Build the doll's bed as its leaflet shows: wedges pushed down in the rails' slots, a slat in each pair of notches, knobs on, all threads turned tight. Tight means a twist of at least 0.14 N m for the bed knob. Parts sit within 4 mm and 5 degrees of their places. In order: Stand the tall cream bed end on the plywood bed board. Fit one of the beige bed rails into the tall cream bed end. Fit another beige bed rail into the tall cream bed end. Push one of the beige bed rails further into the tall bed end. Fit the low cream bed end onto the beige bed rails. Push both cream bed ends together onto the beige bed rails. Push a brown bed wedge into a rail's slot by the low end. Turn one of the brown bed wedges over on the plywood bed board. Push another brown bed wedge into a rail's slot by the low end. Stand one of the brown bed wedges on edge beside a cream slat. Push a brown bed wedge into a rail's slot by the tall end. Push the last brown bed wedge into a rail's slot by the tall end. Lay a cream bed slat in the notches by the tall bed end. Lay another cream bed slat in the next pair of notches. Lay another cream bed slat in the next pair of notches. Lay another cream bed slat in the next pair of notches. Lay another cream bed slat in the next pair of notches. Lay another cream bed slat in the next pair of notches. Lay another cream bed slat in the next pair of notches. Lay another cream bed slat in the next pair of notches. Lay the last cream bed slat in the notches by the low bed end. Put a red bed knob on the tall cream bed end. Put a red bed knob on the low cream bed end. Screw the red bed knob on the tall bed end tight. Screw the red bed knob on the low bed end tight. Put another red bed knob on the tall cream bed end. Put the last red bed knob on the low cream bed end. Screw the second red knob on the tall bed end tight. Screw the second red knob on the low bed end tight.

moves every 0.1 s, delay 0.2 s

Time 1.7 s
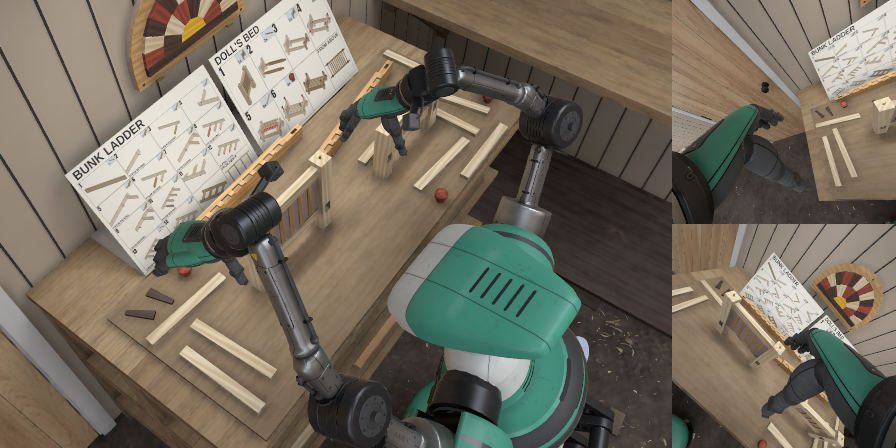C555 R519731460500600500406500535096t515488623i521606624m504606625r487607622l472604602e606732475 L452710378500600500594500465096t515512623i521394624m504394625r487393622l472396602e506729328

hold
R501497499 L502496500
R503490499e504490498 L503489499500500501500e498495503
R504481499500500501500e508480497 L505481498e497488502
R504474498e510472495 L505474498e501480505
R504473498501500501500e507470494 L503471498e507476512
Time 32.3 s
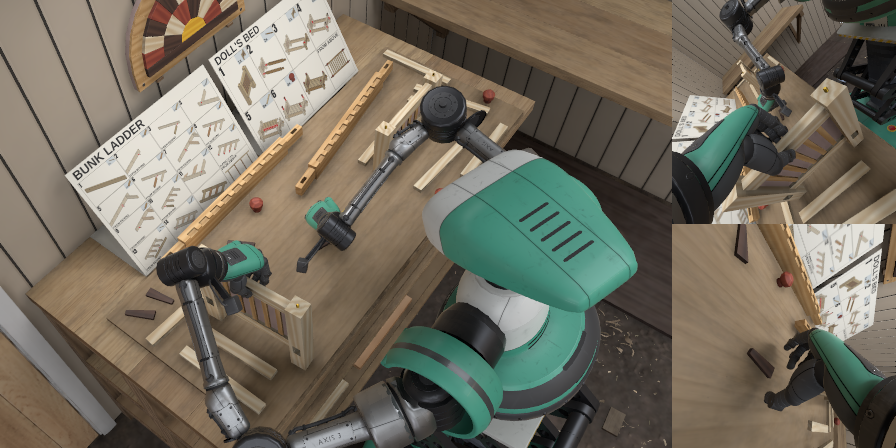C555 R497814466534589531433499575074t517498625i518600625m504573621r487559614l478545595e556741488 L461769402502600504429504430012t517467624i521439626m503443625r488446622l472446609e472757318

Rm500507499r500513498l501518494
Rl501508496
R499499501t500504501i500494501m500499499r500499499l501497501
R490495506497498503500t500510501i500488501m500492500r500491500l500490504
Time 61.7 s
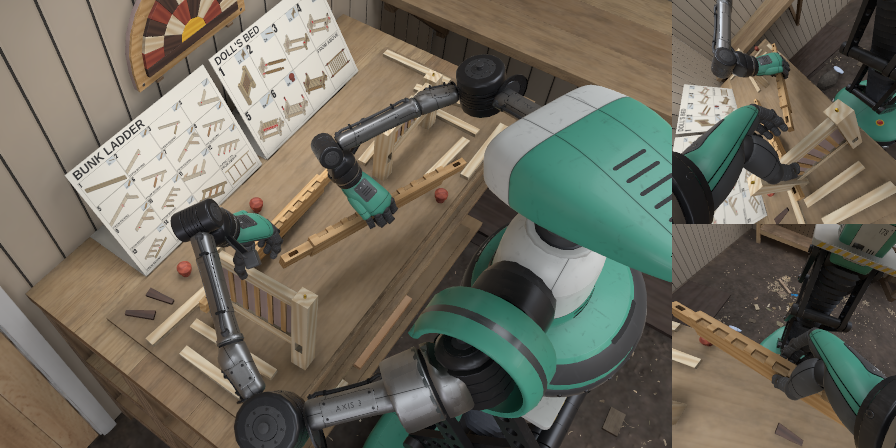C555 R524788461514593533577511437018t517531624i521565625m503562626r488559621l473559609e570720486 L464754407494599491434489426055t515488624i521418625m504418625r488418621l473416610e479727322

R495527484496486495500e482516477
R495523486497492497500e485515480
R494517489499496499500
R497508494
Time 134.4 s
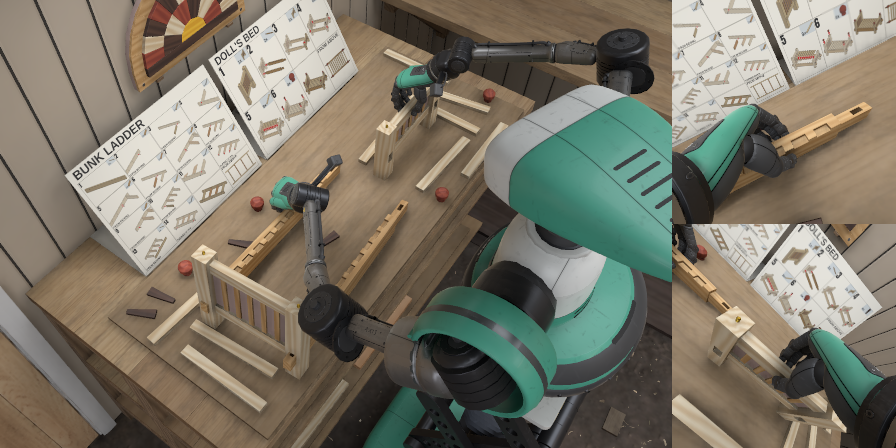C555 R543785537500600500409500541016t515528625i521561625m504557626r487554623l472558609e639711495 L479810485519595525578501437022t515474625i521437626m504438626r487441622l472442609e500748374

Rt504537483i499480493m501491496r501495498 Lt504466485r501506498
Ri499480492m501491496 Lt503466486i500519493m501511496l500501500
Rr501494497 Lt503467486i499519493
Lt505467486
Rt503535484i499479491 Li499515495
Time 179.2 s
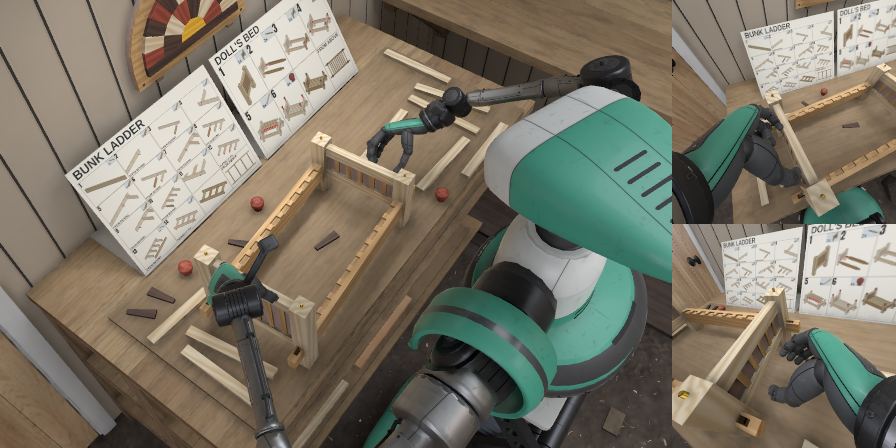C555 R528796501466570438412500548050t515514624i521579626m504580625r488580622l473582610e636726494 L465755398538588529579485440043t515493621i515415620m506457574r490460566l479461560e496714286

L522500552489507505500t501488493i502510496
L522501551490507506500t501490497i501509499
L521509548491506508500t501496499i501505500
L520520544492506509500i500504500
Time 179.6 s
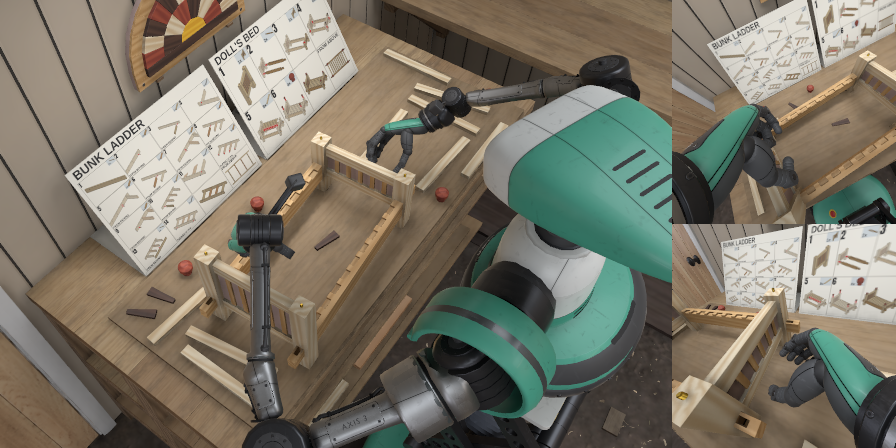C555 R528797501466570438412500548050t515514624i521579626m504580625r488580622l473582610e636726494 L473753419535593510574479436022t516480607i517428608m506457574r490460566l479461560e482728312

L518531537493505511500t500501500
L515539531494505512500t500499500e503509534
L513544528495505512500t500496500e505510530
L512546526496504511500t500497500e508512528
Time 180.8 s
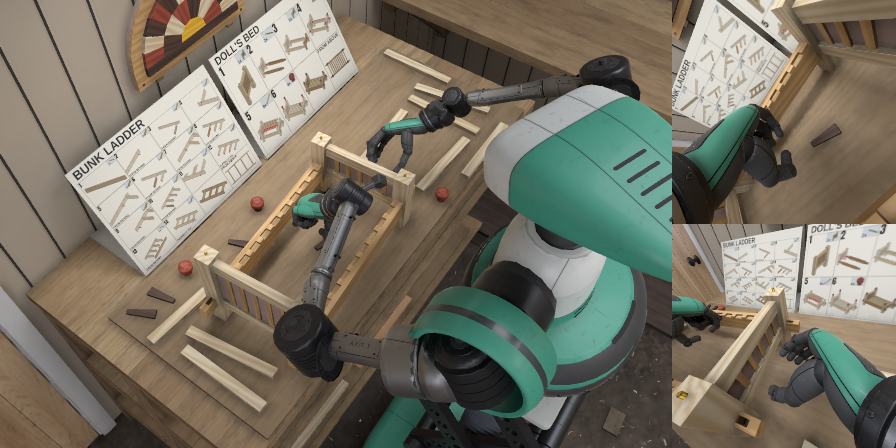C555 R528797501466570438412500548050t515514624i521579626m504580625r488580622l473582610e636726494 L489802458486598484567497426012t517472606i517434607m506457574r490459566l479461559e490744362

L503529504
L501523501
L500513500501500501500
hold
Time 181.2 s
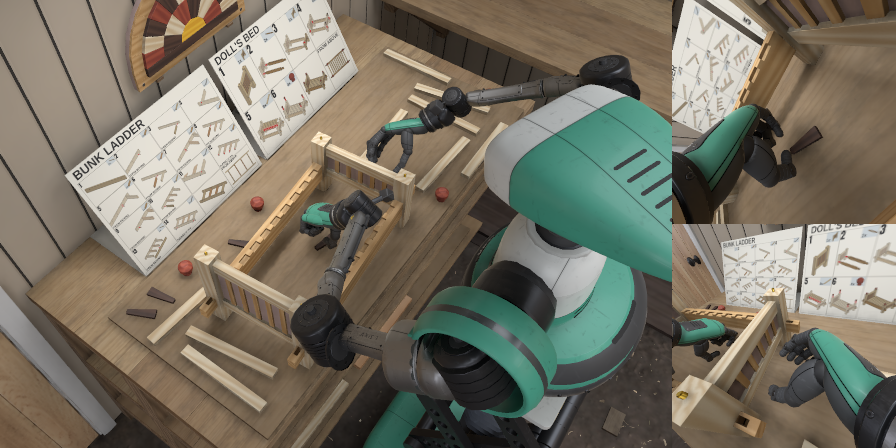C555 R528797501466570438412500548050t515514624i521579626m504580625r488580622l473582610e636726494 L491816461480597484566501425012t517472607i517433607m506457574r490459566l479461559e496748369

hold
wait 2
L500501499
L500504499
L500505500
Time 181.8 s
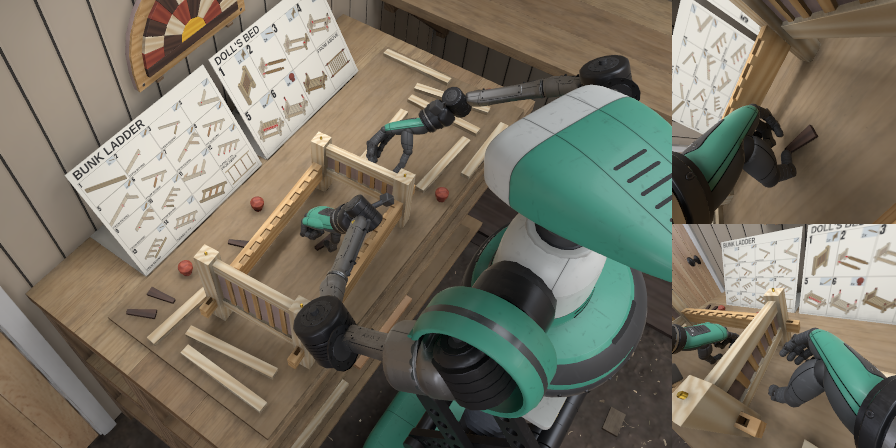C555 R528797501466570438412500548050t515514624i521579626m504580625r488580622l473582610e636726494 L490818461479597484566502425012t517472607i517433607m506457574r490459566l479461559e498749369

L500505500
L500505499500501500500
L500506499
L500506500
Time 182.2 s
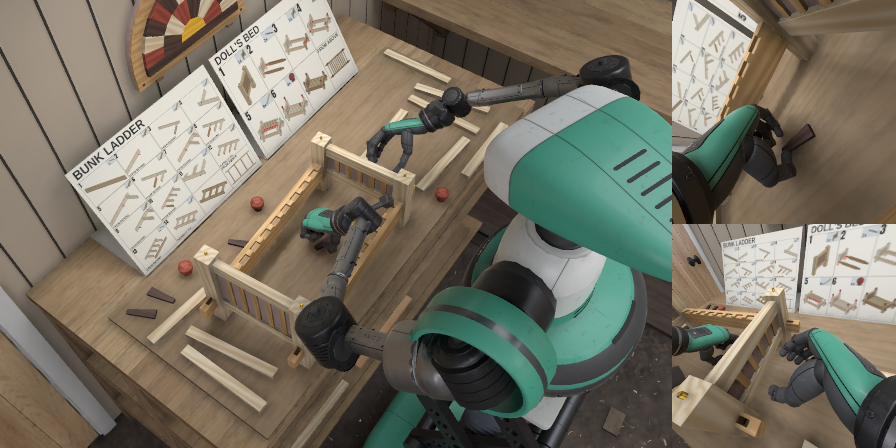C555 R528797501466570438412500548050t515514624i521579626m504580625r488580622l473582610e636726494 L490820461480597484566502425012t517472607i517433607m506457574r490459566l479461559e498750369

L501504500
L500503500
L500503500
L500503500
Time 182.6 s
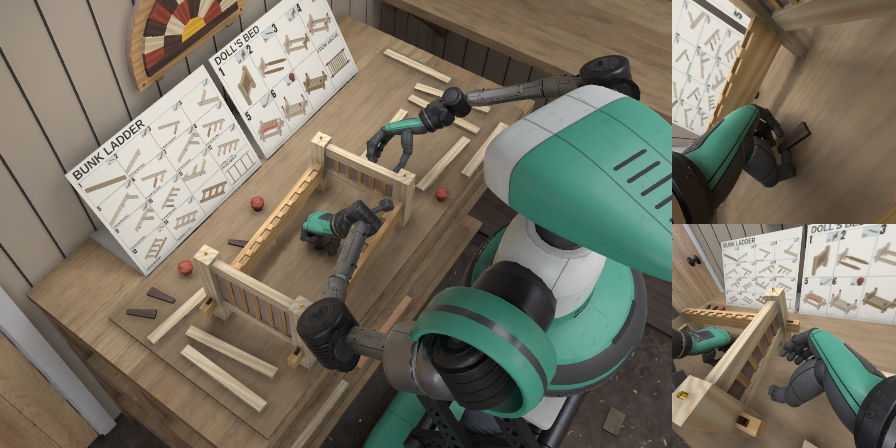C555 R528797501466570438412500548050t515514624i521579626m504580625r488580622l473582610e636726494 L491822461479597485566502425012t517472607i517433607m506457574r490459566l479461559e499751369

L500500500
Li500500501
hold
hold
hold
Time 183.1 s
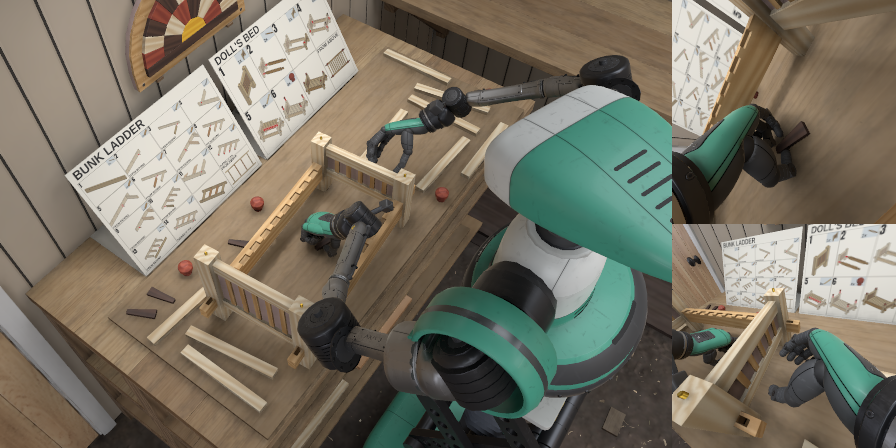C555 R528797501466570438412500548050t515514624i521579626m504580625r488580622l473582610e636726494 L490823461479597485566502425012t517472607i517434607m506457574r490459566l479461559e499751369

hold
Lt501498500i500502501
Lt501495500i501505500
hold
L501500499i501505500
Lt500498500i500505500
Li500505500
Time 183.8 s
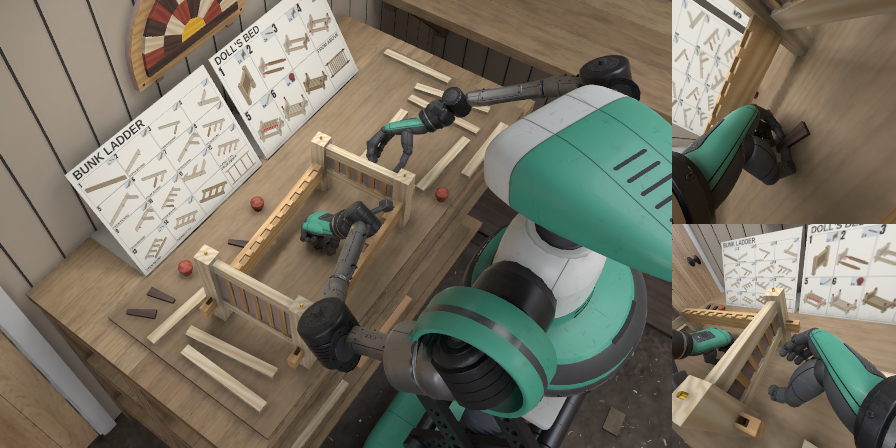C555 R528797501466570438412500548050t515514624i521579626m504580625r488580622l473582610e636726494 L490823461479597485566502425006t518468607i518438608m506457574r490459566l479461559e499751369

Lt499498500i500505500
Lt500501499i500501499
L500501500t500498498i500502498m500500498r500500497l500499498
Lm500500497l500500497
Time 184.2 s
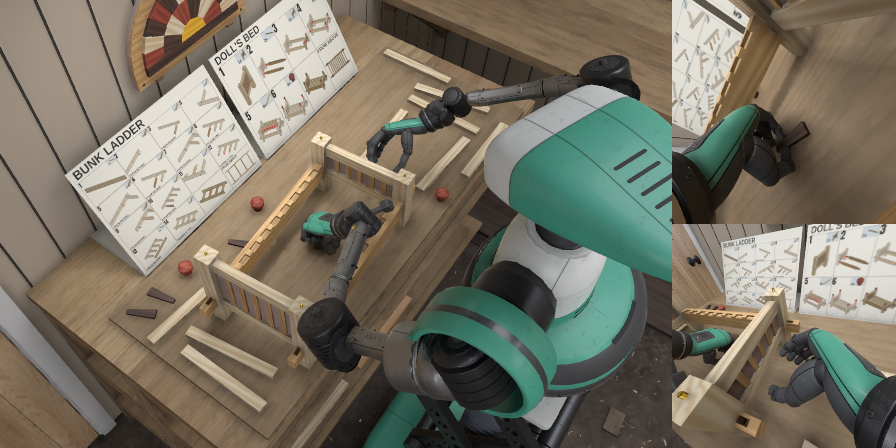C555 R528796501466570438412500548050t515514624i521579626m504580625r488580622l473582610e636726494 L491822461479597485566502425003t517467607i518442608m506457574r490459566l479461559e499751369

Lt501496498i501504499m500500497r500500497
L500500500m500500497r500500497l501500497
Lt500497499m500500497r500500497
L500501500m500500497l501499498
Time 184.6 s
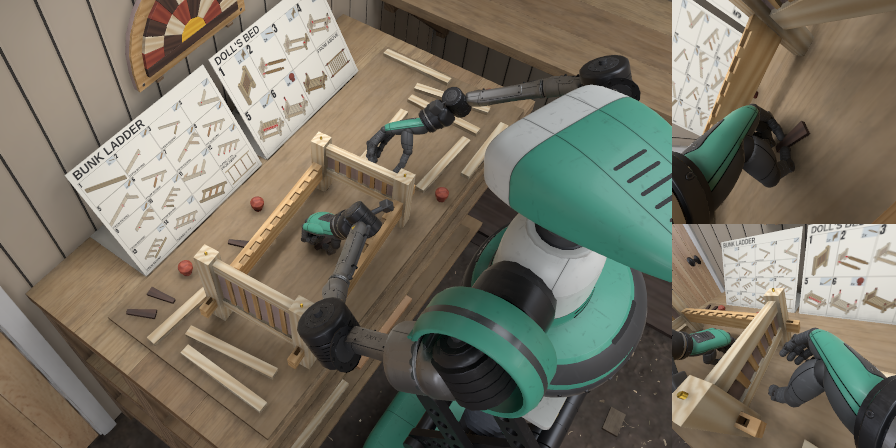C555 R528796501466570438412500548050t515514624i521579626m504580625r488580622l473582610e636726494 L491823461479597485566502425002t518467606i518442607m506457571r490460563l479461557e499751369

Lm500500497r500500497l500499498
hold
Lm500499497r500499498l500499498
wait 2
R500492500 L500493500r500499499
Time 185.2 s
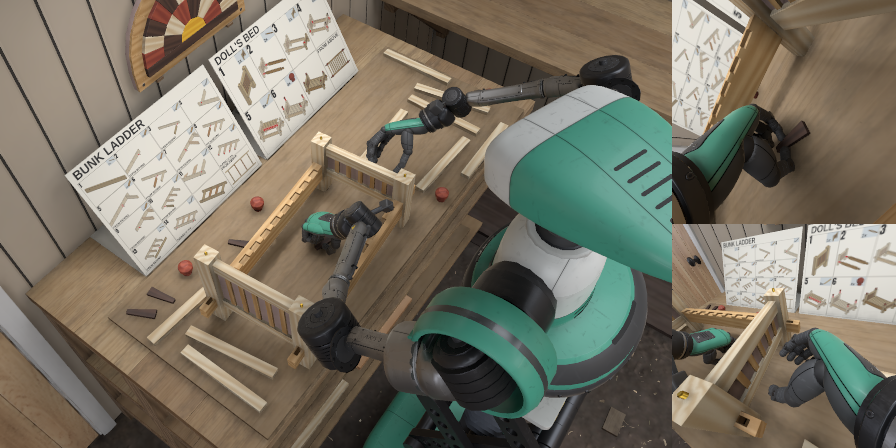C555 R528796501466570438412500548050t515514624i521579626m504580625r488580622l473582610e636726494 L490823461479597485566502425002t518466606i519442608m506456566r490459559l479459553e499751369

R500484500 L500485500
R500481500 L499482500
R500484499 L500484499
R500490499 L500490500
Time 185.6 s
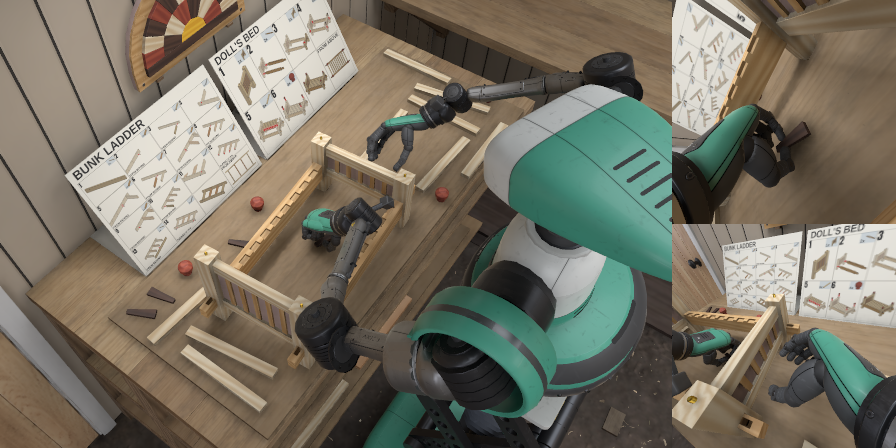C555 R528792501466570438412500548050t515514624i521579626m504580625r488580622l473582610e637724494 L491819461479597485565502424003t518466606i519442608m506456565r490458558l479459552e498750369

hold
R500500500
hold
hold
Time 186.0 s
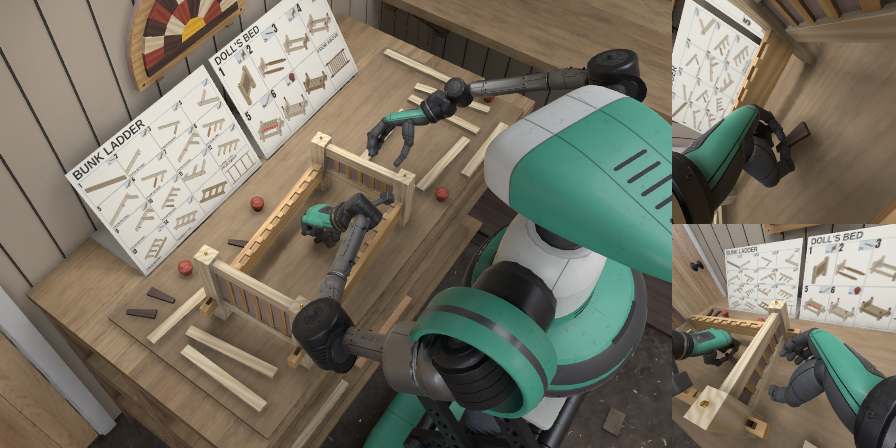C555 R528789501466570438412500548050t515514624i521579626m504580625r488580622l473582610e639722494 L490815461479597485566502425003t518466606i519442608m506456565r490458558l479459552e497749368

hold
Rt500499500i500502500m500499500
Rt499494501i498508501m500490497r500494498l500499500
Rt499484501i496517500m501471479r500477488l502483497
Rt500478500i495522499m502466459r502461465l506463483
Rt501480498i496517498m501478460r502469454l506459461
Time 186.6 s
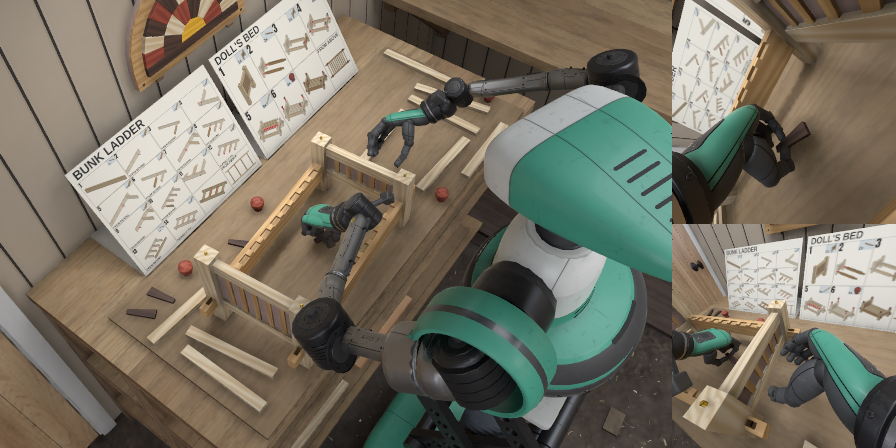C555 R528789501466570438412500548053t515511625i520584626m504574623r488576620l473581610e639722494 L490815461479597485566502425003t518466606i519442608m506456565r490458558l479459552e497749368

Ri498510498m501491474r502484458l503475458
Rm501499488l501492470
Rt500498499m501499493r500500492l500502487
Ri499501500r500500498l500501494
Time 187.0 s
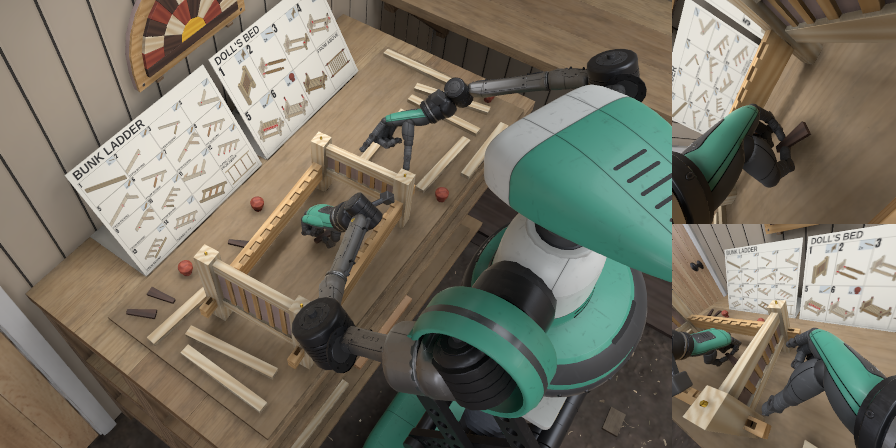C555 R528789501466570438412500548070t515489623i516605624m506544580r490540571l478538569e639722494 L490815461479597485566502425003t518466606i519442608m506456565r490458558l479459552e497749368

Rm500500498
Rl501500498
Rt500502501i500499500
R499492500500498501500t500512502i500494501 L501491501500500495500
R497479499501494502500t500517502i500489501 L504476503501501487500
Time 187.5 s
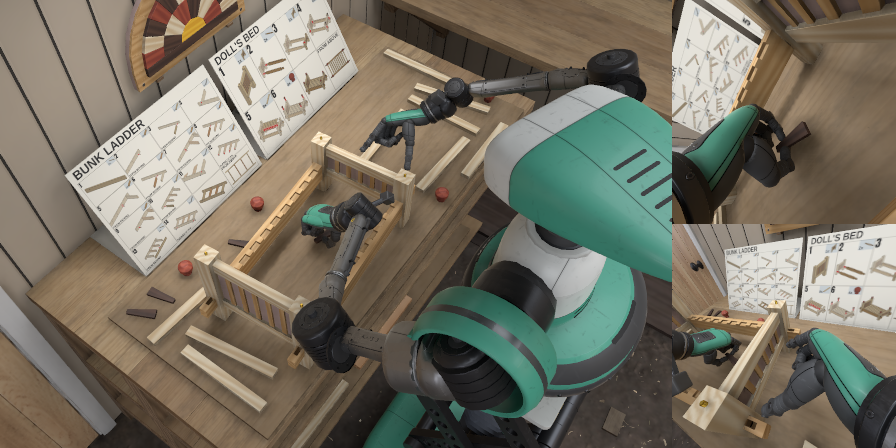C555 R528789501466570438412500548071t515488623i515604624m506544575r490540567l478539560e639722494 L490815461479597485566502425003t518466606i519442608m506456565r490458558l479459552e497749368

R495469499501492502500i500491500 L506462505502502480500e486487492
R495466499501491502500t500510500 L507453507503503475500e485484493
R495466499501491502500t500509499i500493499 L508448508503503472500
R494465499501491503500t500511500i500490500 L509447508503503471500
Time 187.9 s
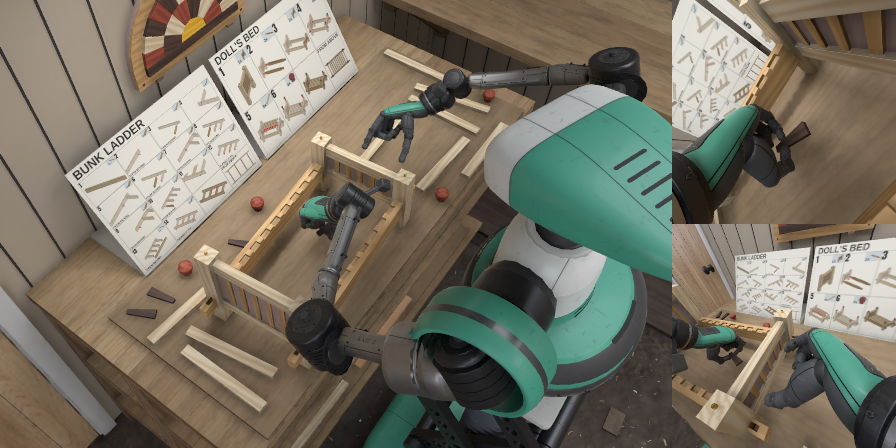C555 R527782501469570436409497541050t516503625i515592626m506544575r490540567l479539560e638720494 L493807462495599486564492424003t518466606i519442608m506456565r490458558l479459552e494746366

R494465499500490503500t500511500i500489500 L510447508503503471500
R495465499500490502500t500510500i500489500 L510448509503503471500
R495466499501490502500t500509500i500489500 L512451510503503470500
R495466499501491503500t500508500 L515455511503503470500t501498499i500504497
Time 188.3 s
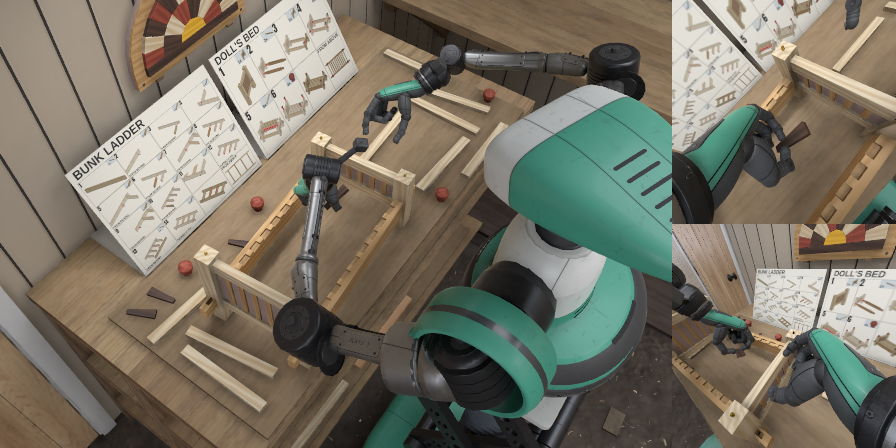C555 R525767500476570433404493528033t515515625i515582626m506544575r490540566l479539560e637719495 L498784466535593490553472420003t518466606i519442608m506456565r490458558l479459552e490741365

R494465499501491503500t500507498i501490498m500500499r500501499l500500499 L518462513503502471500
R494465498500490502500t499500500i500497500m499500500e487496504 L521470515503502473500
R495465498500490502500t500503499i500495499m500500499 L524480515503502475500
R495466497501490503500t501514496i502485496m500500498r500500498l500500498 L525488516503502478500
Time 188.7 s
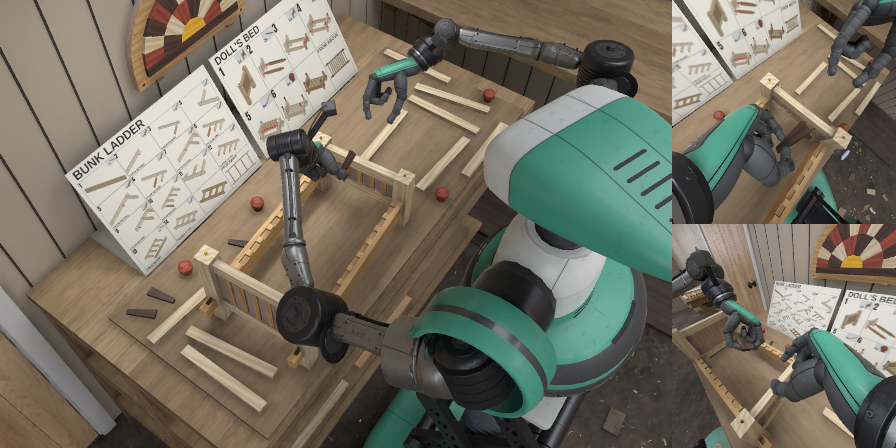C555 R523752500483571431402490514017t515525624i515570625m506544574r490540566l479539560e632718497 L506764471571570492533457416003t518467606i518442607m506456565r490458558l479459552e492739371

R494475491501491503500t500501500i499500500m500500501r500500501l500500501 L523495515502502483500
R494489483501493502500t500505499i500495499m500499500r500499500l501500500 L520499512501501486500e510500512
R495502479500495501500t499492502i498509502m500500501r500500501l500500501 L514500508501500491500e504499506
R497510481i499505501
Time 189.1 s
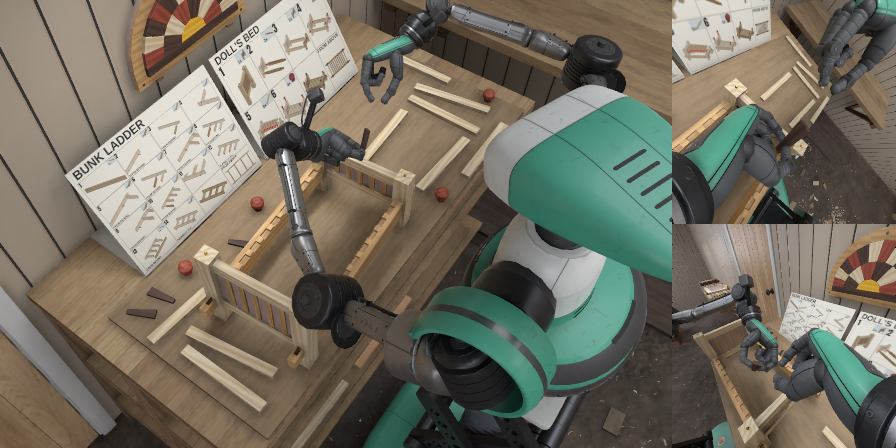C555 R522739498490571430401486500003t516533622i517559623m506544573r490540565l478539558e626717498 L517757477589545491515452414003t519467606i518442607m506456565r490458558l479459552e498740379

R498510487
R499505495 L500500500500500500500
hold
hold
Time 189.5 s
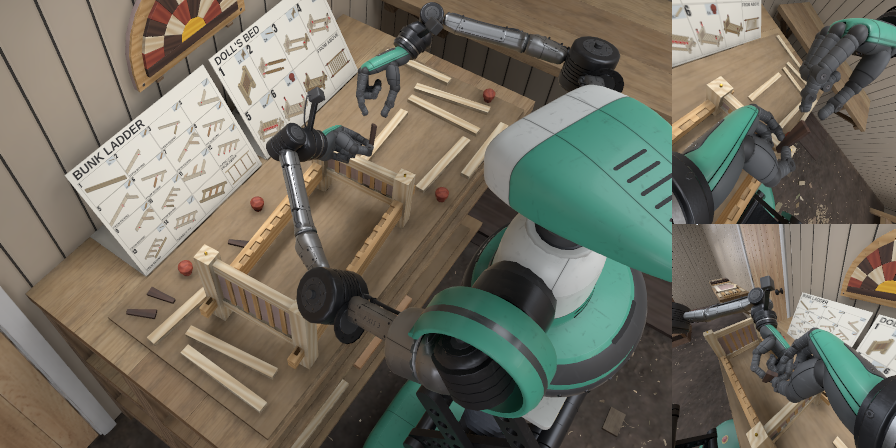C555 R520741490493571430401485495014t515526624i515567625m506544574r490540566l478539559e626718498 L520757479592537491511452413003t519467606i518442607m506456565r490458558l479459552e499740381

hold
hold
R500501498500500501500t500503500i500497500
R500504495499500501500t500504500i500496500
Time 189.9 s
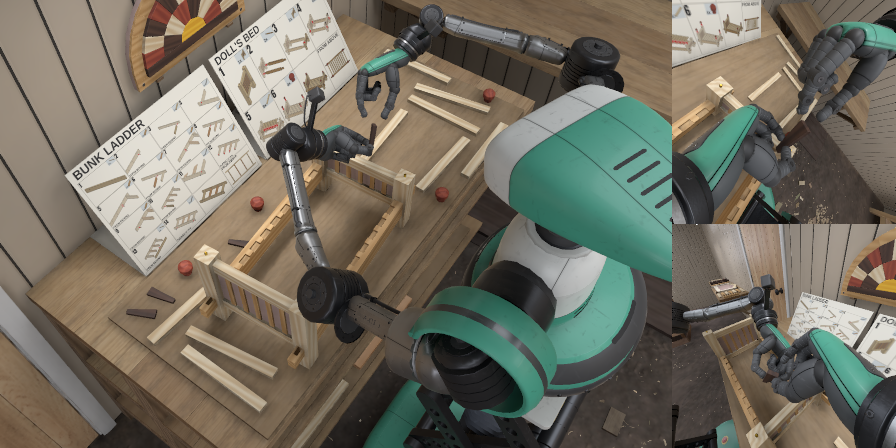C555 R520742490492571430401485496015t515525624i515568625m506544574r490540566l478539559e626718498 L520757480592537491511452413003t519467606i518442607m506456565r490458558l479459552e500740381

R500508492498500502500t500504500i500495500
R499511490497500502500t500504500i500495500
R500510491498500502500i500495500
R500506494498501501500t500503500i500495500
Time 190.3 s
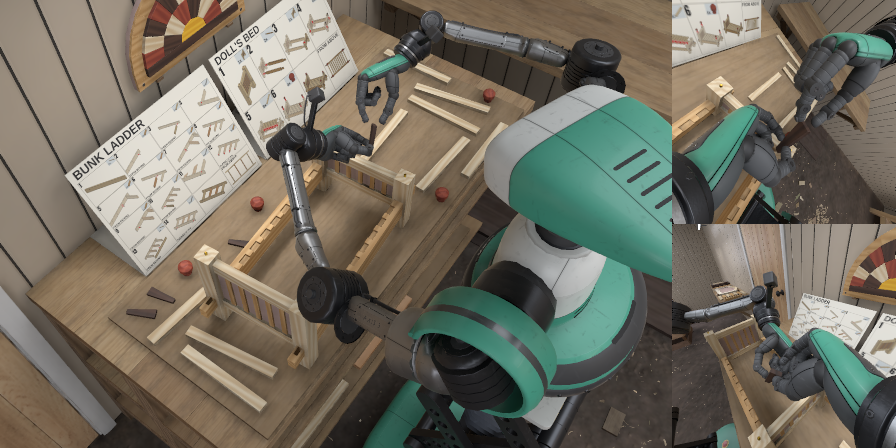C555 R520744488491569428402483496010t515529624i515564625m506544574r490540566l478539559e627719498 L520757480592537491511452413003t519467606i518442607m506456565r490458558l479459552e500740381

R500503497t500503500i501495500
R500501499500500500500t500503500i501495500
Rt500503500i501495500
Rt500503500i500495500
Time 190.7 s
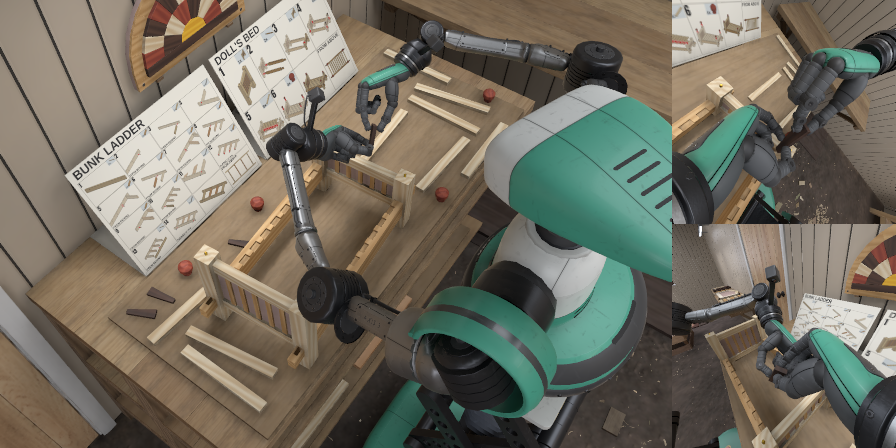C555 R520746485490567427402482497003t515533624i516558626m506544574r490540566l478539559e628720497 L520757480592537491511452413003t519467606i518442607m506456565r490458558l479459552e500740381

Rt500504501i500495500
Rt500502500i500497499
Rt500506498i501493497m500500499r500500499l501500499
Rt501510496i502489495m500500497r500500497l501500497
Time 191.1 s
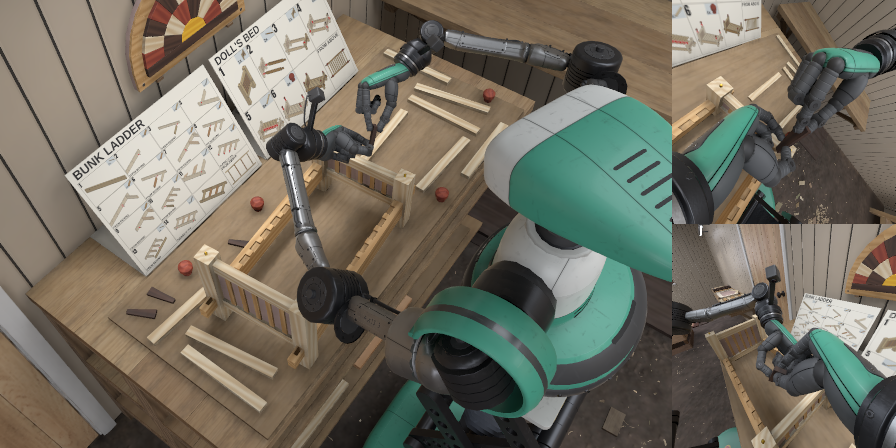C555 R520746486490568427402482497000t515534625i516555626m506544574r490540566l478539559e628720497 L520757480592537491511452413003t519467606i518442607m506456565r490458558l479459552e500740381

Rt501511496
Rt501512496i502488496m500500497r500500497
Ri502489496m500500497r500500497l501501498
Rm500500497l501501498
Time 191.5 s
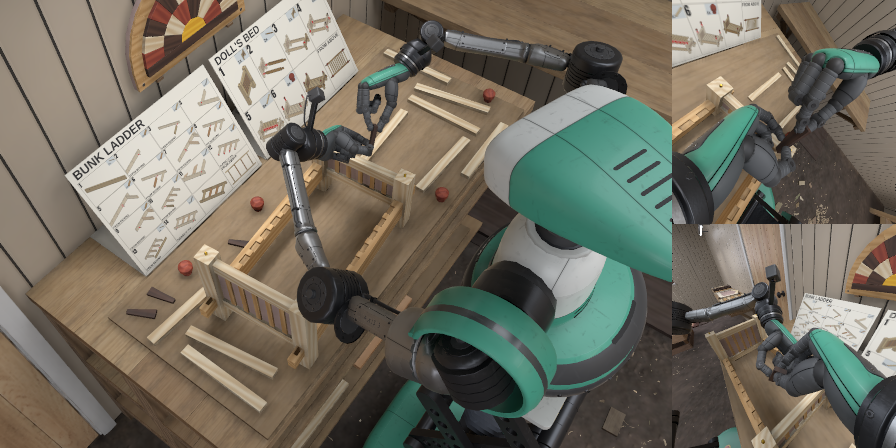C555 R520747486490568427402482497000t515535624i516553625m506544571r490540563l479539557e628720497 L520757480592537491511452413003t519467606i518442607m506456565r490458558l479459552e500740381

Rm500500497r500500497l500501498 Lt499498499i501503499
Lt500499500i500501500
Rm500500497r500501497l500500498 L500499500t500501500i500499500
L499499500t501502500i500498500
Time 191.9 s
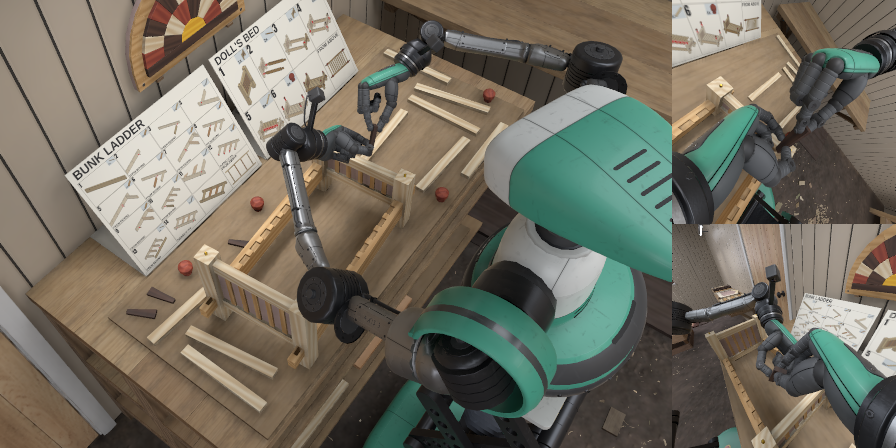C555 R520747486490568427402482497000t515535624i517553625m506544568r490540560l479540554e628720497 L520757480592537491511452413003t518467606i519442607m506456565r490458558l479459552e500740381

Rm500500497r500501498l500501498 L497498500t501503501i500497500
L487495501t500503500i499497500e495488503
R500498501t502511497m500501498r499501498l500501499 L478491502t499507501i499492500m500501504r500501503l500501502e492477506
R500490511501503495500 L475490502m500500506r500501504l501502503e492475507
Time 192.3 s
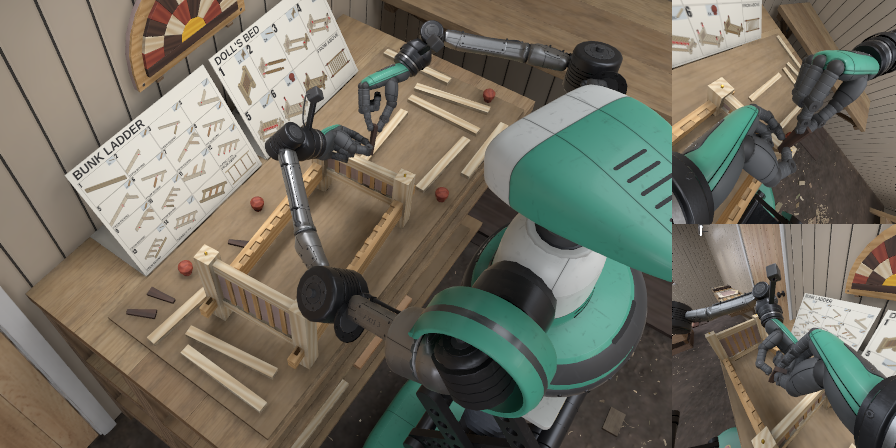C555 R520747486490568427402482497000t515535624i517553625m506544565r490541558l479541552e628720497 L519757480592537491511452413006t519469607i518440607m506456565r490458558l479459552e499739381

R501482524502507490500 L478491502t498504499i499494500m500500506l500501505e496478507
R506481535503512484500 L487495501t499501499m500500505
R513488538504514480500 Lm500500504r500500502l500500503
R521510531504515479500
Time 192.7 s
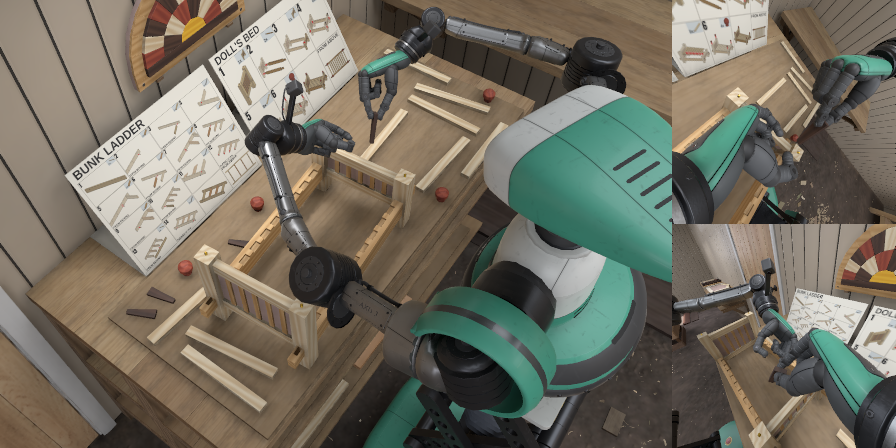C555 R520742493492570429400492503000t515535624i517553625m506545563r490542556l478541552e627718498 L509753481592537491511452413016t517475607i517432607m506456571r490459562l479461556e497730384

R526532519504514480500 Lr500500502l500500502
R524546505504513480500 Lr500500502
R519550494504513481500 Ll500500501
R513550486504512483500 Lr500500502
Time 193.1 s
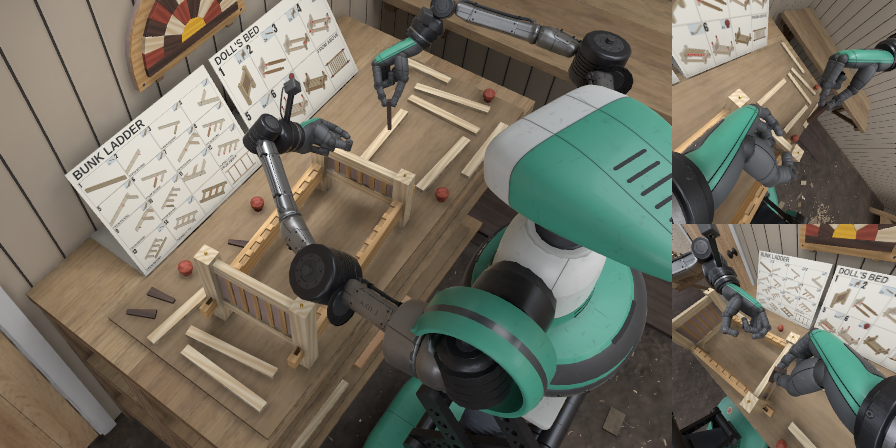C555 R529749504499575434406521525000t515535624i517553625m506545563r490542556l478541552e630714498 L509753481592537491511452413016t517475606i517431607m506456574r490459564l479461559e497729384

R508546482504510485500e503501499
R506540481503507489500e500500500
R505534484502505493500e502503499
R506528487501503496500e502504499
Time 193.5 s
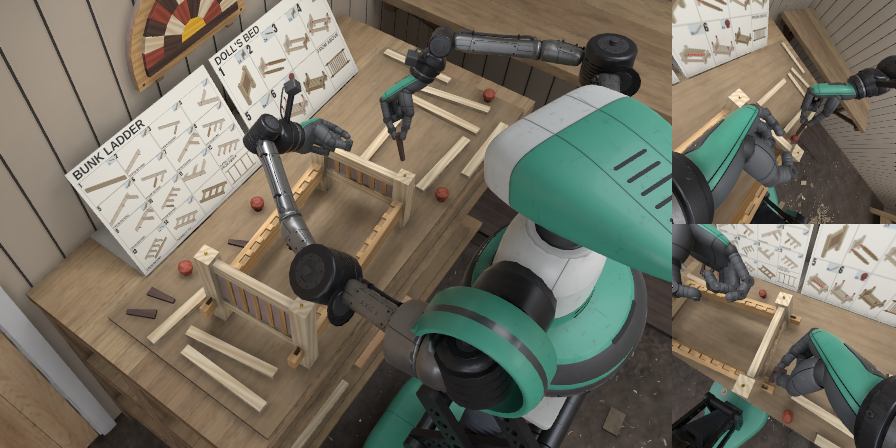C555 R535770499507578438419540542000t515535624i517553625m506545563r490542556l478541552e634715497 L509753481592537491511452413016t517475606i517431607m506456574r491459566l479461559e497729384

R506521489
R503511494
R501503498
hold
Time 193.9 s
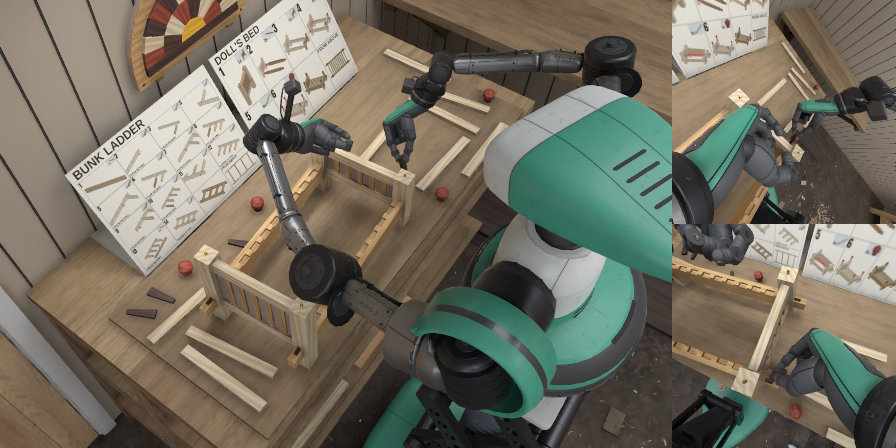C555 R537781493509579439422544545000t515535624i517553625m506545563r490542556l478541552e634716496 L509753481592537491511452413016t517475606i517431607m506456574r491459566l479461559e497729384

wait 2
R500501499500501499500t503514495i502487495r500501500l500500499
R500503498501503499500
R501504497502504498500t503515495i502486495
R501504497t503514495
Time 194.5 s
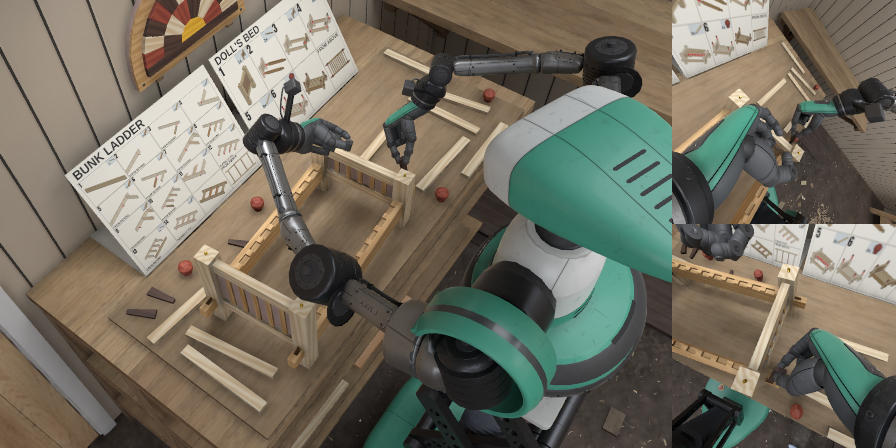C555 R537782493509579439423544546000t515535624i517553625m506545563r490542556l478541551e635716496 L509753481592537491511452413016t517475606i517431607m506456574r491459566l479461559e497729384

R501504497501500499500
R501505496501499499500
R501504497
R502503498
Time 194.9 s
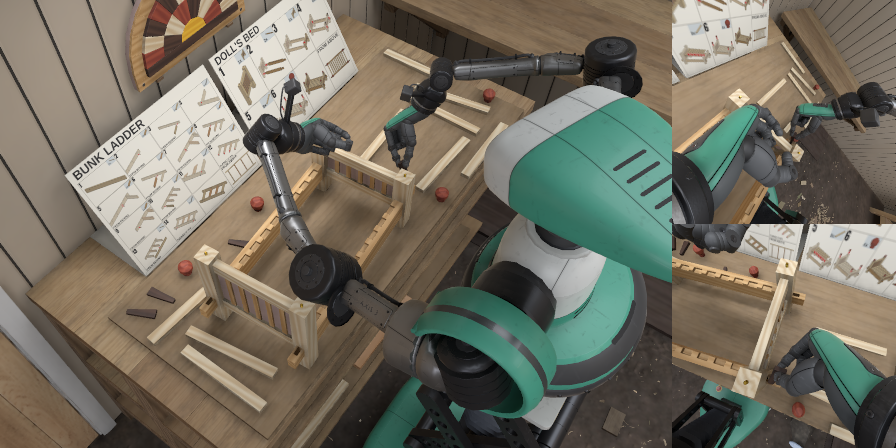C555 R537784492508580440425544549000t515536624i516554626m506545563r490543556l478541551e635716496 L509753481592537491511452413016t517475606i517431607m506456574r491459566l479461559e497729384

R502503499
R502503499
R501503500
R501502500
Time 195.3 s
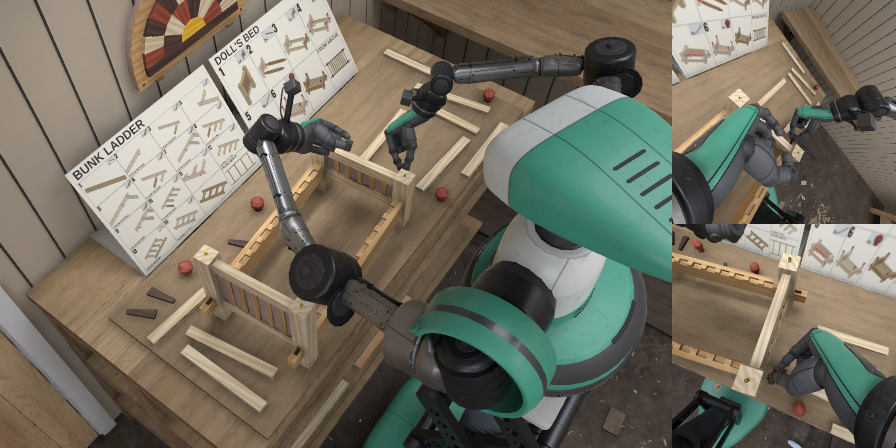C555 R538785491509580441425545549000t516536624i516554626m506545563r490543556l478541551e635717496 L509753481592537491511452413016t517475606i517431607m506456574r491459566l479461559e497729384

R501502499
R501502499
R501502499
R501502499t501513496i503485494
